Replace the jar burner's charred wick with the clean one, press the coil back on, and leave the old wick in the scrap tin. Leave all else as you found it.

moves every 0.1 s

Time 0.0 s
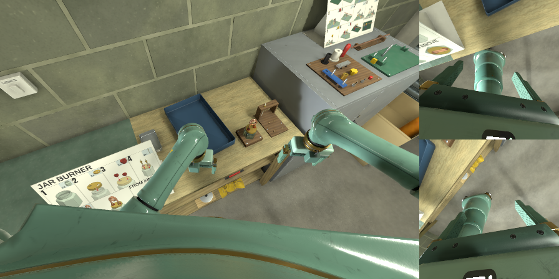C559 R578653318500600500600500492110e618583259 L490664316500600500600500491110e451614255

hold
L500499501
L499495507502502499500
L499489517506504499500e488499513
L498482527509506498500e479497522
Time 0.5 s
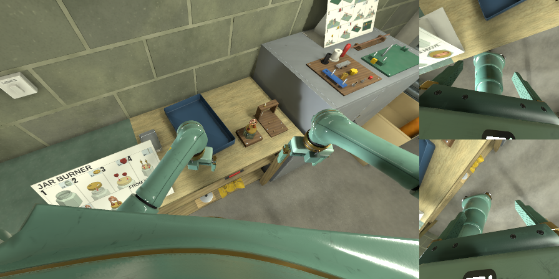C559 R578653318500600500600500491110e617583259 L490662318501600503599499489110e449613257

L496475535511509497500e472493529
L495468539513512497500e466488535
L493462540514515498500e459482541
L489459537513516499500e454475544
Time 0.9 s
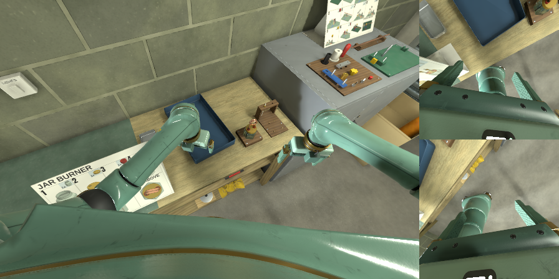C559 R578653318500600500600500491110e618583259 L488648335507597522596500470110e435608272

L484459532511517500500e450466543
L476459526509517501500e446457540
L468461519507515502500e444450534
L461464511504513503500e444444526
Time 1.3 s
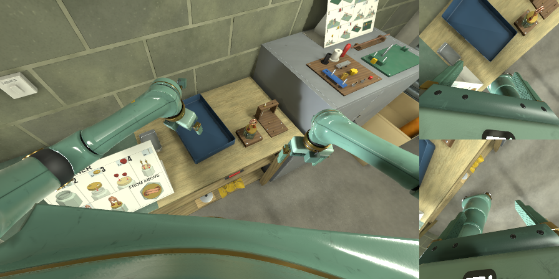C559 R578653318500600500600500491110e617583259 L481633346512594533587507451110e412591289

L455467504500510504500e446440516
R500499499 L451470497497506503500e450440506
L449473491496503502500e454443496
L451476486495500501500e458448487
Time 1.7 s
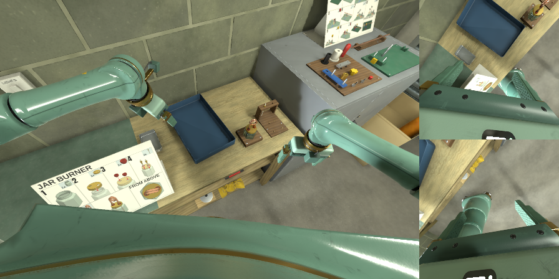C559 R578653318500600500600500492110e618583259 L459618346511594532579511440110e390566292

L455479483494497499500e465455482
L462482481493495498500e471463479
L470485482494495497500e477472478
L477487485495496496500e482477480
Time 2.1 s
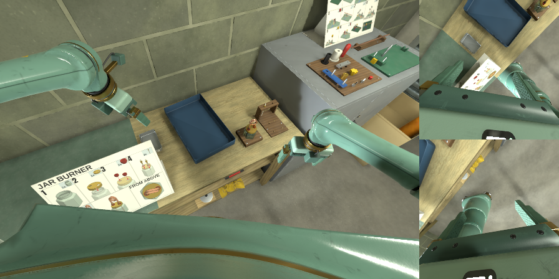C559 R578653318500600500600500491110e618582259 L444611340511596525582506443110e377550283

L485492488497497497500e488485485
L491495492498497498500
hold
hold
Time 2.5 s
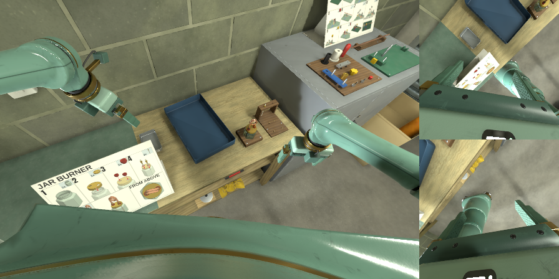C559 R578653318500600500600500491110e618583259 L437608336514596522585500447110e373546279

hold
R499499500 L500499500
R493498503500501501500
R481495508500502503500e493500511
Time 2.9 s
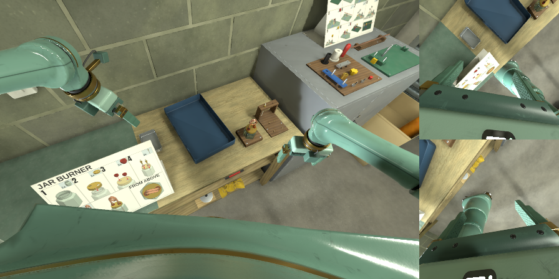C559 R577652319499600500600501491110e617583260 L437608336514597522585500447110e373546279

R467490514500502506500e488498521
R453483521499503508500e483496530
R441476525498504509500e476493538
R432468525498504508500e471487544
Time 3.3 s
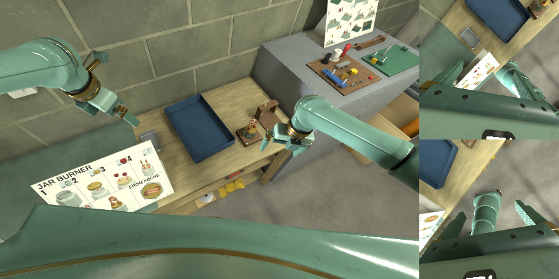C559 R558646327489599498598511486110e610581272 L437608336514597522585500447110e373546279

R427460524498503507500e466479548
R426454520497503505500e461470549
R429450516497503503500e458462547
R434449511498503500500e456455542
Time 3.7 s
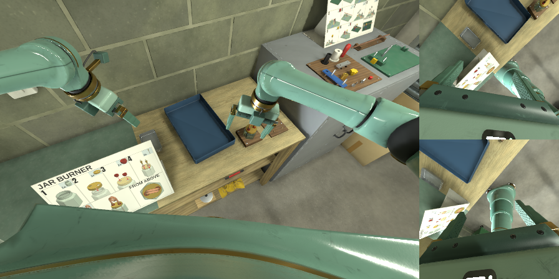C559 R527627336482598495597517481110e593569293 L437608336514597522585500447110e374546279

R441449506498503497500e456450535
R450452502499504494500e456449527
R460457499501505493500e459450519
R468463497502505492500e463455511
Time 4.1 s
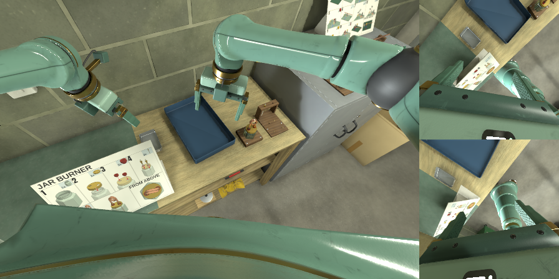C559 R507609338488599495596510475110e574547305 L437608336514597522585500447110e374545279

R476470497503505493500e469461506
R483477498503505494500e475469502
R490484499502504496500e484479500
R495491500501502498500e490489500
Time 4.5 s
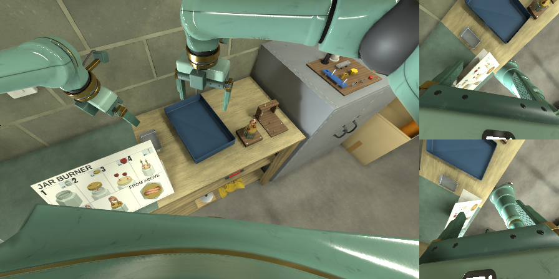C559 R497596337499600500595501467110e563533307 L437608336514597522585500447110e374546279

R498497499
hold
hold
hold
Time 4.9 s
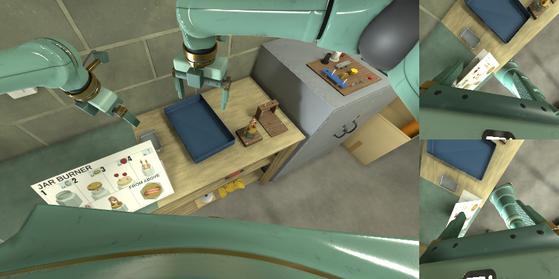C559 R496596337500600500594500467110e562532307 L437608336514597522585500447110e373546279

hold
B502496502
B505489505
B508481509
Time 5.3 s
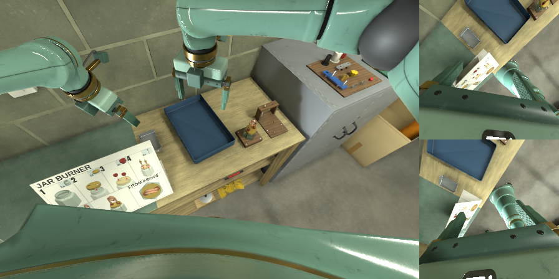C559 R497595337500600500594500467110e563532307 L438608336514596522585500447110e374546279

B511474512
B515467515
B518461518
B520456521
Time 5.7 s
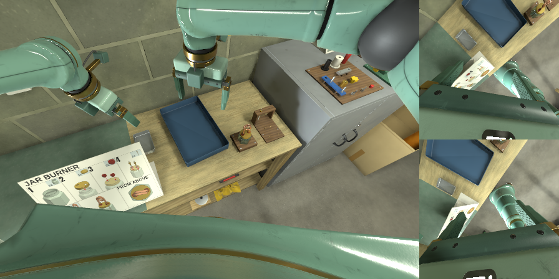C559 R496595337500600500594500467110e560532306 L438608336514597522585500447110e372546279

B522450524
B525445526
B527441528
B528439529
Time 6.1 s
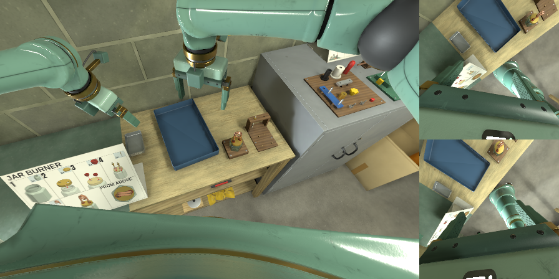C559 R496595337500600500594500467110e559532305 L437608336514597522585500447110e370546279

B530436530
B530436530
B530436530
B530435531
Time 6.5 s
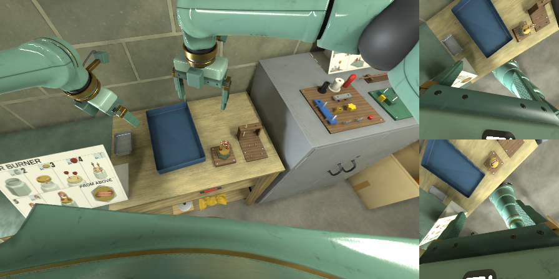C559 R496596337500600500594500467110e559532305 L438608336514597522585500447110e371546279

B529437530
B527440528
B526443527
B525446525
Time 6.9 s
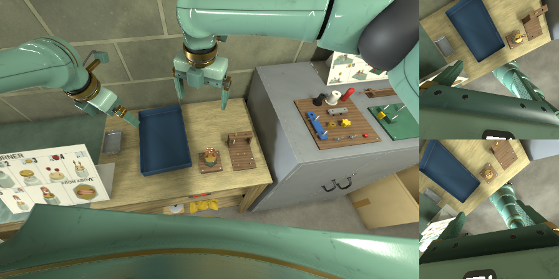C559 R496596337500600500594500467110e559532305 L437608336514597522585500447110e370546279

B522451523
B519457521
B517462518
B514468514
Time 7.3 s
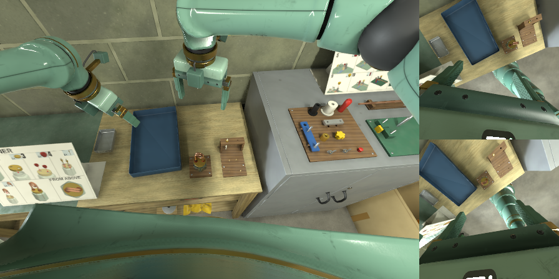C559 R496596337500600500594500467110e560532306 L437608336514597522585500447110e371546279

B511476511
B508483508
B504491504
hold
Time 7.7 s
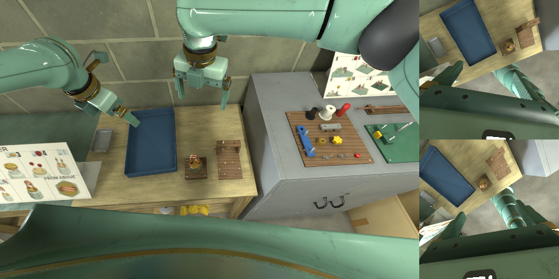C559 R496596337500600500594500467110e561532306 L437608336514597522585500447110e373546278

hold
hold
hold
hold
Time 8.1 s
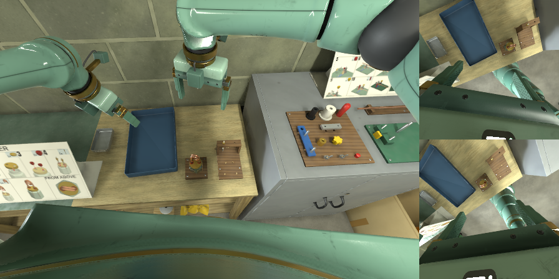C559 R496596337500600500594500467110e562532307 L437608336514597522585500447110e374546279

hold
hold
hold
R500500499 L500500499
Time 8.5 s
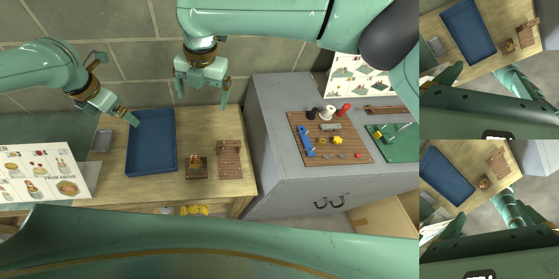C559 R496596337500600500594500467110e562532307 L437608336514597522585500447110e374546279

R501503500e500502500 L501503500e500505500
R501507500e500506500 L501507500e500511499
R500511500e499510500 L500511500e500515499
R499515499e499513500 L499515499e500518499
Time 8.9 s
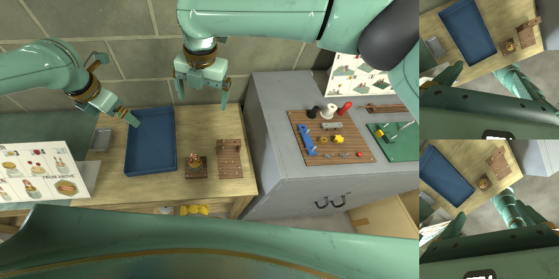C559 R496596337500600500594500467110e562531307 L437608336514597522585500447110e373546278

R500519499e500516500 L500519499e500521500
R500522500e500519500 L500522500e500523500
R501526500e500522501 L501525500e500526500
R500524499e500522501 L501524500e500525500
